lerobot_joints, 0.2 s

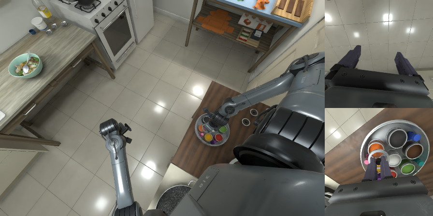R joints -24 80 -46 120 -25 -37 -76, 118 -383 98, 0 0 -100, -10 -99 0, 14. L joints 13 -6 -29 82 12 -96 18, 462 33 149, 0 0 -100, 0 100 0, 94. Torso joints 693. Base. Camera 199 -40 940, 25 -26 -93, -72 -69 0
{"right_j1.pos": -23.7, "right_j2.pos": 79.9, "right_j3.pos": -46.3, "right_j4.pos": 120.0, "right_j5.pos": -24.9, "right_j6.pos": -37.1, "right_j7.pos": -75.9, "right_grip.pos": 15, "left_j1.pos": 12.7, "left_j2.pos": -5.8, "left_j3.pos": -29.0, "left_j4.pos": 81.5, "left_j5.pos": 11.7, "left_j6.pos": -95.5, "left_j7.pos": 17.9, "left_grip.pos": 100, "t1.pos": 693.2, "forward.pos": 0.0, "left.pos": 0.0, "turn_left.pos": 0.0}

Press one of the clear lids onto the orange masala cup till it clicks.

{"right_j1.pos": -21.3, "right_j2.pos": 77.4, "right_j3.pos": -45.2, "right_j4.pos": 118.8, "right_j5.pos": -29.4, "right_j6.pos": -37.6, "right_j7.pos": -74.8, "right_grip.pos": 8, "left_j1.pos": 12.6, "left_j2.pos": -5.8, "left_j3.pos": -29.0, "left_j4.pos": 81.5, "left_j5.pos": 11.7, "left_j6.pos": -95.5, "left_j7.pos": 17.8, "left_grip.pos": 100, "t1.pos": 693.3, "forward.pos": 0.0, "left.pos": -0.1, "turn_left.pos": 0.0}
